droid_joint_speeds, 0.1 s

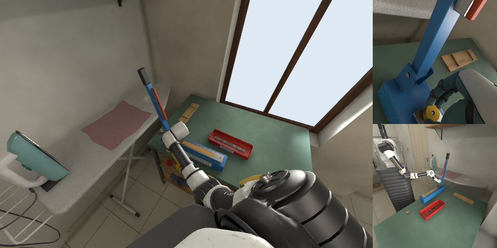R joints 18 2 77 -16 -62 32, 543 -292 96, 1 0 -100, 88 -47 0, 19, tips 13 29 124, 24 61 125, 6 65 125, -10 43 56, -22 42 51. Torso joints 449. Base. Head -33 46. Camera 60 -46 793, 58 -37 -72, -54 -84 0

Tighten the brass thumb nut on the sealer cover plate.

[0.00, 0.00, 0.00, 0.00, 0.00, 0.00, 0.78, -0.006, -0.012, 0.001, 0.000, 0.021, 0.000, 0.001, 0.011, 0.000, 0.000, 0.000, 0.000, 0.000, 0.000, 0.000, 0.000, 0.000, 0.000, 0.00, 0.00, 0.00]
